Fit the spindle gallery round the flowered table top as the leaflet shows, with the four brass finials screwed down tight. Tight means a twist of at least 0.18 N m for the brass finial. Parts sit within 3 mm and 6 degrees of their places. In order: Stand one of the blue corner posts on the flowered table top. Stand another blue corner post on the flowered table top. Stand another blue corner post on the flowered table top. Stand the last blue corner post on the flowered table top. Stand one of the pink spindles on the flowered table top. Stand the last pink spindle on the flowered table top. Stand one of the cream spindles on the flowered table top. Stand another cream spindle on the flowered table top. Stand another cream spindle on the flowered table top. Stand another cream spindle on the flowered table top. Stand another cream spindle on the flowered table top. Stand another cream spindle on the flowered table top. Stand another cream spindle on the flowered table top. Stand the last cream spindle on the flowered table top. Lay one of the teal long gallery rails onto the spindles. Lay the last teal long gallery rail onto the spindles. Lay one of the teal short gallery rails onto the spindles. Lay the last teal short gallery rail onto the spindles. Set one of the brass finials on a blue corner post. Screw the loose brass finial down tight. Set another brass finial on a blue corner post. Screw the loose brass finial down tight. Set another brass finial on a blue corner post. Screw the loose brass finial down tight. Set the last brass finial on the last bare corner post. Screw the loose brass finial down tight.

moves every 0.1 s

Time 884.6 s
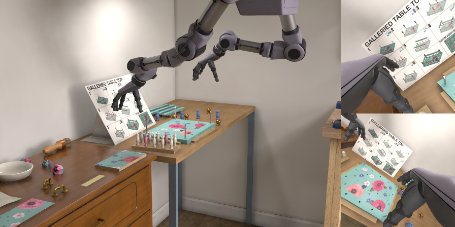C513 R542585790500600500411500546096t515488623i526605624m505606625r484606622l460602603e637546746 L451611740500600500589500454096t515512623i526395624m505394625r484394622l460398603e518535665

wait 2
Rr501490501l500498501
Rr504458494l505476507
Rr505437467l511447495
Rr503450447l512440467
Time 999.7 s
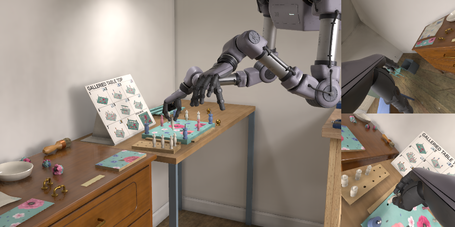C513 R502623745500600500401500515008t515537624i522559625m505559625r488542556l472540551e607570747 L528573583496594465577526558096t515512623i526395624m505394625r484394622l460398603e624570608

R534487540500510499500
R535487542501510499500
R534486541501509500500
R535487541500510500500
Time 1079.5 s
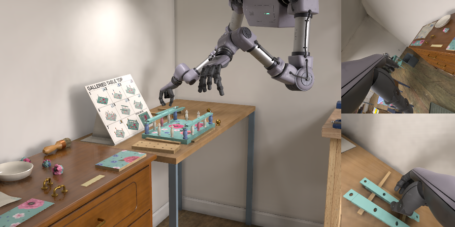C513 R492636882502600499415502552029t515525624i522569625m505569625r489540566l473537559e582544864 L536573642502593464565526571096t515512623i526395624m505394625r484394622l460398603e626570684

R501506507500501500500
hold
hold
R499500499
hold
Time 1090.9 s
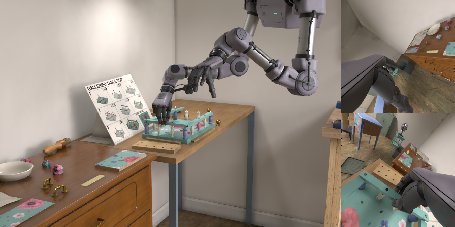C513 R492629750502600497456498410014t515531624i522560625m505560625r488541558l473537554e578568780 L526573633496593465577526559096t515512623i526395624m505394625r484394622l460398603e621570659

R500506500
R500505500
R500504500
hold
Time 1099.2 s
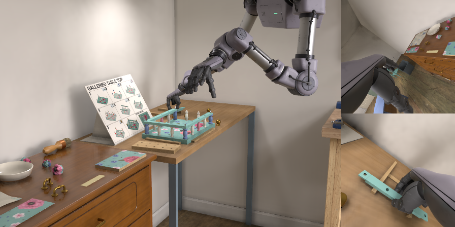C513 R502645877501600499415502552014t515531624i522560626m505560625r488541557l473536554e582554829 L526573633496593465577526559096t515512623i526395624m505394625r484394622l460398603e621570659

hold
hold
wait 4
R500493500500498500500
R500485500500495500500
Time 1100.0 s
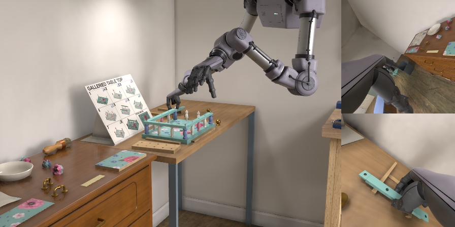C513 R502643877501600499414502551014t515531624i522560626m505560625r488541557l473536554e582554830 L526573633496593465577526559096t515512623i526395624m505394625r484394622l460398603e621570659

R500475502500489500500
R500471501500485500500
R501472498500482500500
R502477495500481499500
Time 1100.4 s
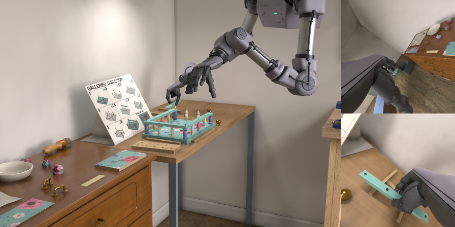C513 R502633877501600500405501532014t515531624i522560626m505560625r488541557l473536554e590548840 L526573633496594465577526559096t515512623i526395624m505394625r484394622l460398603e621570659

R504482490500480499500
R505484486499480500500
R508487481499480500500
R510489477499481500500
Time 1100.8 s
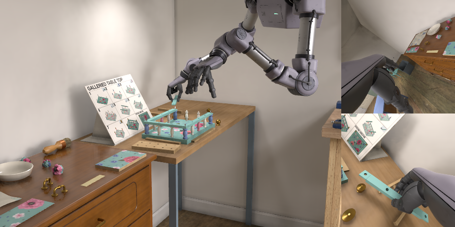C513 R505627870502600501400502505014t515531624i522560626m505560625r488541557l473536554e595539848 L526573633496593465577526559096t515512623i526395624m505394625r484394622l460398603e621570659

R513492470499481500500
R515494466499481500500
R515496465499481500500
R514497465499481500500
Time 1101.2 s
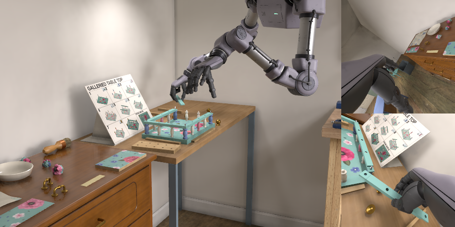C513 R510625857501600501402502478014t515531624i522560626m505560625r488541557l473536554e600533853 L526573633496593465577526559096t515512623i526395624m505394625r484394622l460398603e621570659

R513498467500481500500
R514498468500480500500
R514498468499480499500
R513498468499481499500
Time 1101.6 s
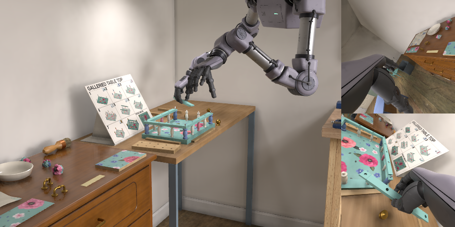C513 R516624844502600501412502453014t515531624i522560626m505560625r488541557l473536554e603530855 L526573633496593465577526559096t515512623i526395624m505394625r484394622l460398603e621570659

R513498466499481500500
R515498464500481500500
R517498461500481500500
R517499460500481500500
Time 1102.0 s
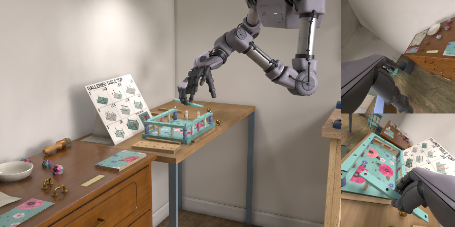C513 R522623829501600502427502431014t515531624i522560626m505560625r488541557l473536554e605530855 L526573633496593465577526559096t515512623i526395624m505394625r484394622l460398603e621570659

R515501464499481499500
R511503472499481499500
R507504481499483500500
R505504487499485500500
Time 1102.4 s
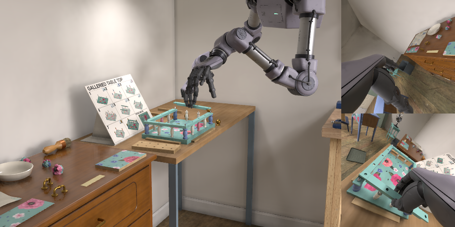C513 R526625818501600501447502415014t515531624i522560626m505560625r488541557l473536554e606535851 L526573633496593465577526559096t515512623i526395624m505394625r484394622l460398603e621570659

R503504494500489500500
R501503498500492500500
hold
hold
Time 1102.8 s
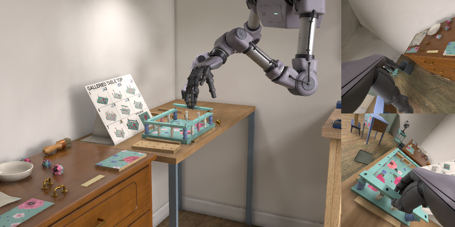C513 R527626817500600501455501411014t515531624i522560626m505560625r488541557l473536554e605538850 L526573633496593465577526559096t515512623i526395624m505394625r484394622l460398603e621570659

R500499500500500499500
hold
R499500500
hold
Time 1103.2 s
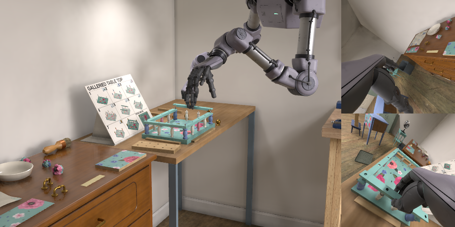C513 R527626817501600501455502411014t515531624i522560626m505560625r488541557l473536554e605538849 L526573633496593465577526559096t515512623i526395624m505394625r484394622l460398603e621570659

hold
R500501500499500500500
R500502500498499500500
R500503501497499500500
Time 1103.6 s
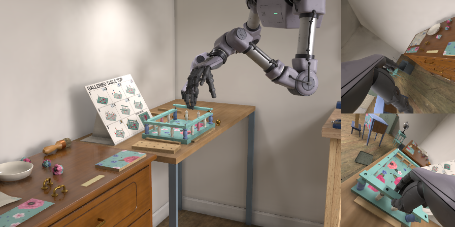C513 R527626817501600500456500410014t515531624i522560626m505560625r488541557l473536554e604538849 L526573633496593465577526559096t515512623i526395624m505394625r484394622l460398603e621570659

R500503501497499500500
R500503501
R500505500
R501506500
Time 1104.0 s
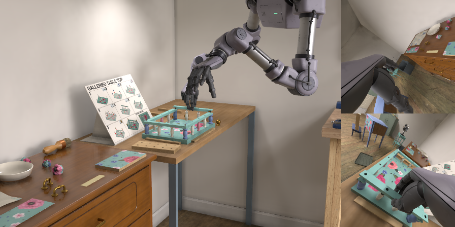C513 R527628817501600497457498410014t515531624i522560626m505560625r488541557l473536554e604539848 L526573633496593465577526559096t515512623i526395624m505394625r484394622l460398603e621570659

R501506500
R500506501
R500506501
R500505500
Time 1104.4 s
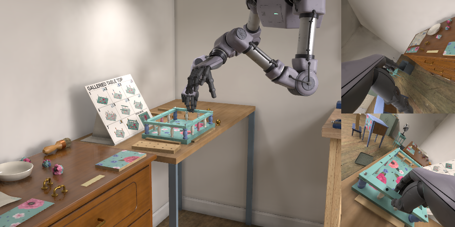C513 R527630817501600497457498410014t515531624i522560626m505560625r488541557l473536554e604541847 L526573633496593465577526559096t515512623i526395624m505394625r484394622l460398603e621570659

R500504500
hold
hold
hold
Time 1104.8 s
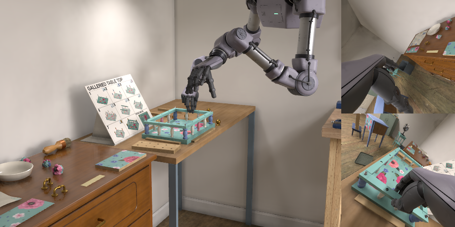C513 R527631817501600497457498410014t515531624i522560626m505560625r488541557l473536554e604542846 L526573633496593465577526559096t515512623i526395624m505394625r484394622l460398603e621570659

hold
Rt502516495i499491497m500493497
R500501500500499500500t500501500i500499500m500499500
Rt500499500i500501500m500501500
R500501500500500500500
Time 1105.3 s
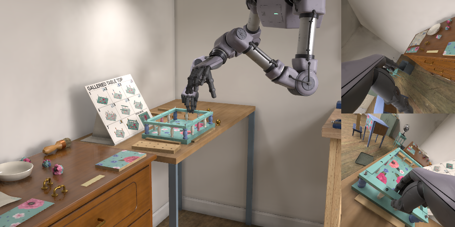C513 R527631817501600497457498410017t515529625i522561626m505561625r488541557l473536554e603542846 L526573633496593465577526559096t515512623i526395624m505394625r484394622l460398603e621570659

Rt500500499i500501500m500501500
Ri500501500m500501500
Rt500496500i501505500m500505500
Rt500494500i501508499m500507500r500499504l500501503
Rt500496500i501506499m500505500r500499506l500501504
